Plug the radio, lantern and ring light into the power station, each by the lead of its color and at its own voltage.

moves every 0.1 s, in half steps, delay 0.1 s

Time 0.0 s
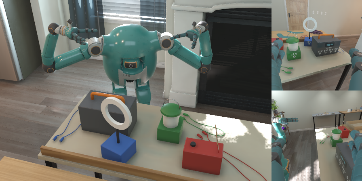C534 R426696682593506465465504407126t500425646i512574647m488574647e348762714 L564715693437507423423495563126t500575645i512426647m488426647e610785738

hold
R499492502e505498487 L499492502
R500476504498500499500e514488467 L500476504498500499500e499478502
R499460506e521472459 L500460504e496462503
R500452504497500501500e521460463 L501450503498500499500e496454504
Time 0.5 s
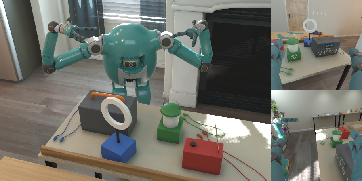C534 R426692683593506465465503406126t500425646i512574647m488574647e349761711 L564711694437506423423496563126t500575645i512426647m488426647e610782738

R499454502e520458470 L500452500e492456507
R501464498502500501500e522468478 L501464498e485466512
R502482492504500500500e522484482 L500484496504500502500e484482514
R503500490e516500486 L501500494e492498512
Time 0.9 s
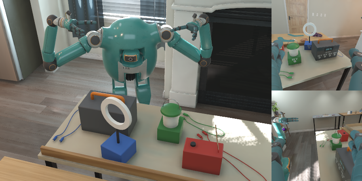C534 R426683683594506465465502406126t500425646i512574647m488574647e354753704 L564702694436506423423497563126t500575645i512426647m488426647e608773740

L500506496
hold
hold
hold
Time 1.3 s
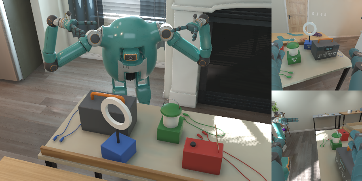C534 R426684682594506465465504406126t500425646i512574647m488574647e356753702 L564703693436506423423495563126t500575645i512426647m488426647e607773741

hold
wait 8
R521496504516486490500t500507500i500493500m500493500 Lt500492500i500508500m500508500
R543492508537468480500t500512500i500488500m500488500 Lt500488500i500512500m500512500
R555482506558456469500i500489500m500489500 Lt500488500i500512500m500512500
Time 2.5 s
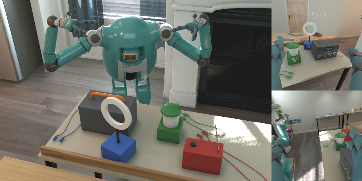C534 R429683683596504472472513405124t500428646i512570647m488570647e356753701 L564702693437506423423495563124t500571646i512430647m488430647e607773741

R559472498574450459500t500509499i500490499m500490499 Lt500491500i500511500m500511500
R551466479586452454500t500507500i500489500m500489500 Lt500493500i500511500m500511500
R540464457592458455500t500506500i500489500m500489500 Lt500494500i500511500m500511500
R528468431596466457500t500506500i500488500m500488500 Lt500494500i500511500m500511500
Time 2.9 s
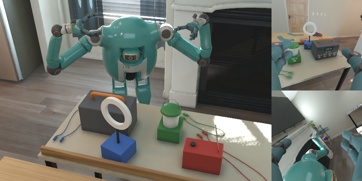C534 R440676681598480504516565426098t500440646i512556647m488556647e361756696 L564702693437506423423495563098t500559646i512444647m488444647e607773741

R519474404599476460500t500507499i500489498m500489498 Lt500494500i500511500m500511500
R511486376599486463500t500507500i500489494m500489494 Lt500493500i500511500m500511500
R502502355600496466500t500508500i500488489m500488489 Lt500492500i500511500m500511500
R489522340599506467500t500508499i500487486m500487486 Lt500491500i500512500m500512500
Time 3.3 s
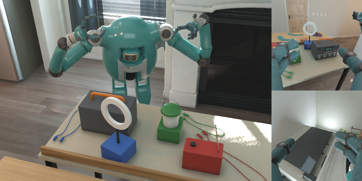C534 R444671659587451495548587491076t500448645i512542644m488542643e364759695 L564702693437506423423495563078t500552646i512457647m488457647e607773741

R478538330596514470500t500509496i500489489m500489489 Lt500491500i500512500m500512500
R461556325590524472500t500509492i500490494m500490494 Lt500491500i500512500m500512500
R442568327585534474500t500510489i500490498m500490498 Lt500491500i500512500m500512500
R421580337581542474500t500512487i500494499m500494499 Lt500489500i500513500m500513500
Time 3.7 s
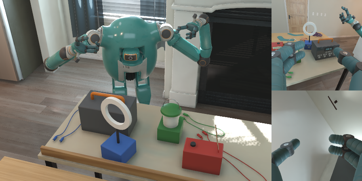C534 R437680621572452450569561540052t500459640i512528631m488528631e357750699 L564702693437506423423495563054t500542646i512470647m488470647e607773741

R404586353575546475500t500510491i500494500m500494500 Lt500488500i500513500m500513500
R390586377568550476500t500508495i500496500m500496500 Lt500487500i500506500m500506500
R380584397561552477500t500506499i500497500m500497500e493396510 Lt500487499i500506499m500506499
R371588419558556478500t500506500e504414502 Lt500486499
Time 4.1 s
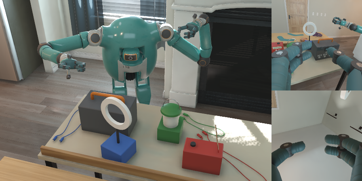C534 R416700590541478412590523537033t500471629i512521631m488521631e350727702 L564702693437506423423495563029t500528646i512482647m488482647e607773741

R365594439559556481500e505436498 Lt500494498i500507498m500507498e502498501
R374600465561554481500t500505499i500498499m500498499 Lt500498500i500501500m500501500
R390618487564552481500t500501500i500499500m500499500 Lt500497499i500502499m500502499
R416606511563546482500t500502499i500498499m500498499 Lt500486495i500508497m500508497
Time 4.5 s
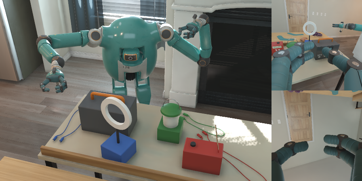C534 R389723578503518402600498503026t500477629i512520631m488520631e351714701 L564703693437506423423495563016t500520645i512487646m488487646e607773741

R443626529568540481500t500506497i500495498m500495498 Lt500497501i500499501m500499501
R474628552573532481500t500502500i500501500m500501500 Lt500494498i500505499m500505499
R503626569575522480500 Lt500505503i500495502m500495502
R532616588579512482500
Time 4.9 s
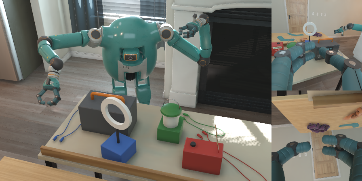C534 R378751586485565425596492473020t500480628i512518630m488518630e353714698 L564702693437506423423495563006t500512644i512489645m488489645e607773741

R555602604583504482500
R559574600573498483500
R552546583556494486500
R531534549534496490500
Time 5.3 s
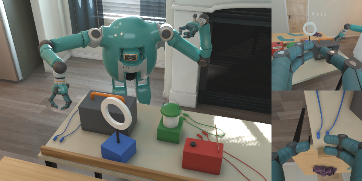C534 R389771608494595471595497469023t500479629i512520630m488520630e357718692 L564702693437506423423495563013t500516645i512486646m488486646e607773741

R513532518e507504490
R501524503503500499500e501504498
Re501502498
hold
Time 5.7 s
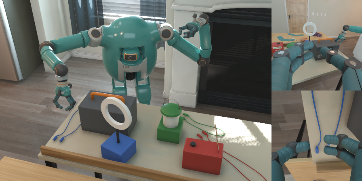C534 R392777613497598481595497470023t500479629i512520630m488520630e358719690 L564703693437507423423495563013t500516645i512486646m488486646e607773741

R501494498
hold
B507497495
B520491485
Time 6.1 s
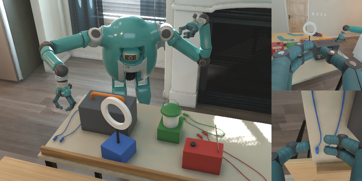C534 R392776613497598481595497470023t500479629i512520630m488520630e358719690 L564702693436506423423495563013t500516645i512486646m488486646e607773741

B532484476
B536482474
B530485479
B515493489
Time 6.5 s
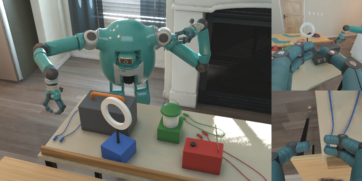C534 R377777604496598481593497464023t500479629i512520630m488520630e350719685 L554703673431507428427495568013t500516645i512486646m488486646e602773722

hold
R504492509499500502500
hold
hold
